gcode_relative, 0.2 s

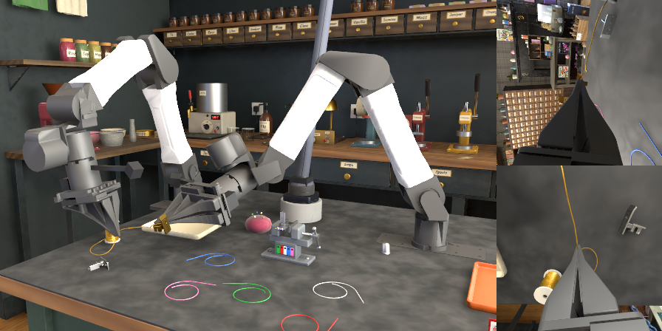R 390 -221 908, -7 16 -98, 99 13 -4, 0. L 372 -126 936, 93 -23 -30, -28 12 -95, 1. Camera 975 381 1179, -87 -47 -18, -47 88 0

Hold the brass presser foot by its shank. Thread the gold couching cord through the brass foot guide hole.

T1 G91 G1 X4.4 Y-5.1 Z-4.0 A-1.9 B-1.7 C1.6 S0.0
T2 G91 G1 X0.7 Y9.2 Z3.5 A0.0 B0.0 C0.2 S0.0
